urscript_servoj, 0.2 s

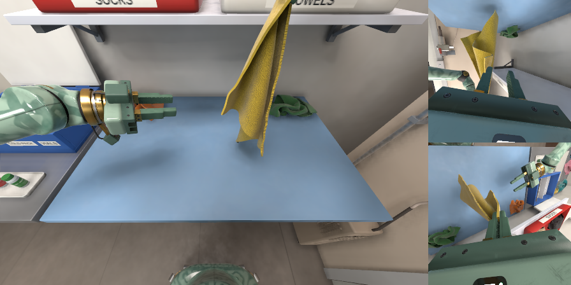R joints 119 29 -47 88 163 -137 -60, 484 -104 1218, 10 52 -85, -13 85 51, 3. L joints 92 70 -77 130 118 -22 147, 490 106 1028, 37 -90 -23, 92 33 21, 32. Torso joints 202. Base. Head 0 50. Camera 206 0 1230, 64 0 -77, 0 -100 0
servoj([2.0844, 0.5101, -0.8151, 1.5330, 2.8527, -2.3985, -1.0409]) # right
rq_move(248) # right
servoj([1.6114, 1.2293, -1.3377, 2.2766, 2.0680, -0.3814, 2.5724]) # left
rq_move(180) # left
set_torso([0.202])
set_base([0.000, 0.000, 0.0000])
set_head([-0.0006, 0.8727])

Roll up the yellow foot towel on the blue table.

servoj([2.0845, 0.5099, -0.8146, 1.5330, 2.8529, -2.3991, -1.0420]) # right
rq_move(255) # right
